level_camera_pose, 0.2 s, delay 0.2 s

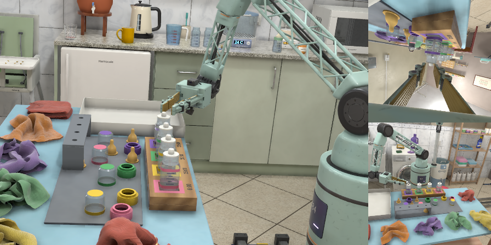R -8 524 1763, -42 4 -91, 91 -1 -42, 30. Base. Camera 683, 2 31 95, 100 -8 0
R498631691458504409591499458030 B500500500

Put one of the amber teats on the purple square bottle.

R493632695461530413592506461050
